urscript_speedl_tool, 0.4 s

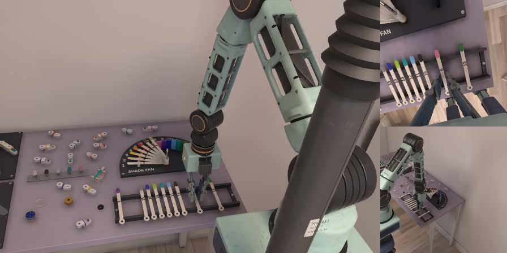R 90 812 783, 0 100 0, 97 0 25, 15. Base. Camera 1626, 5 58 81, 100 -9 0

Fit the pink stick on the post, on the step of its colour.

speedl(in_tool([-0.001, 0.000, 0.000, 0.00, 0.00, 0.00]), a=5)
rq_move(255)
set_base([0.000, 0.000, 0.000])
